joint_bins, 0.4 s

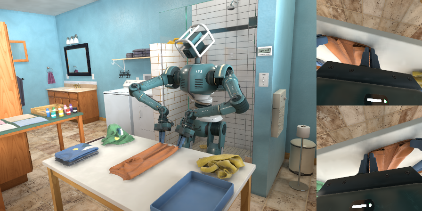R joints 77 32 -118 116 30 -59 108, 406 -71 863, 44 18 -88, -6 98 18, 5. L joints 64 35 -103 116 30 -66 93, 407 71 863, 44 -17 -88, 10 99 -14, 5. Torso joints 476. Base. Camera 1447 776 1382, -76 -62 -20, -63 78 -5

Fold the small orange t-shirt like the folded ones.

143 129 127 135 170 134 113 15 135 131 133 135 165 124 122 0 128 128 128 128
